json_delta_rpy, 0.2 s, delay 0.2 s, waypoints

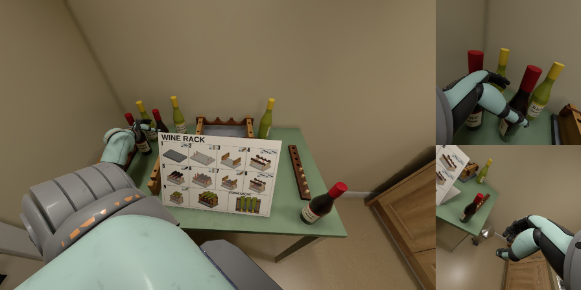R 343 -256 352, 0 0 -100, 92 38 0, 26, tips 12 20 105, 20 59 105, 6 59 105. L 282 646 174, 84 -5 -53, -5 -100 0, 76, tips 13 5 105, 20 -83 105, 5 -84 105. Base. Head 42 46. Camera 63 54 639, 50 46 -73, 67 -75 -2

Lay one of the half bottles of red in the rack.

{"right": {"position": {"x": 0.8, "y": 0.2, "z": -0.2}, "rotation": {"roll": 0.2, "pitch": 0.2, "yaw": -0.7}, "grip": 0.33, "thumb": {"thumb_x": 0.0, "thumb_y": -0.5, "thumb_z": 0.0}, "middle": {"middle_x": -0.1, "middle_y": 0.5, "middle_z": 0.0}}, "left": {"position": {"x": 0.0, "y": 0.0, "z": 0.1}, "rotation": {"roll": 0.3, "pitch": 0.2, "yaw": -0.6}, "grip": 0.93, "thumb": {"thumb_x": -0.1, "thumb_y": -1.0, "thumb_z": 0.0}, "index": {"index_x": 0.1, "index_y": -0.3, "index_z": 0.1}, "middle": {"middle_x": 0.1, "middle_y": -0.5, "middle_z": 0.0}}, "base": {"forward": -0.1, "left": 0.0, "turn_left": -0.1}, "head": {"pan": -0.1, "tilt": 0.0}}
